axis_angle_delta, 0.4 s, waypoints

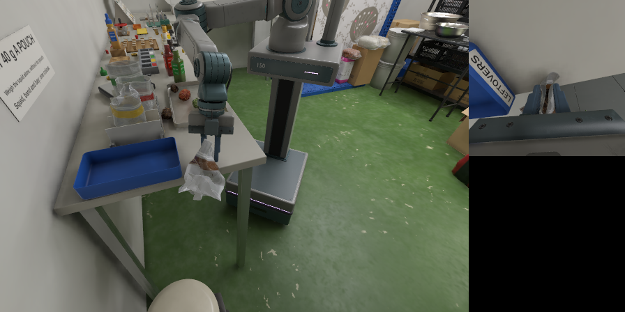R 656 -43 850, 29 6 -95, -48 87 -10, 21. Base. Camera 1029 191 1236, -69 -30 -66, -40 92 0

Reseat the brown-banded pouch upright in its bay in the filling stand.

position: 0.0 0.0 -0.1; gripper: 1.5
base: 0.0 0.0 0.0
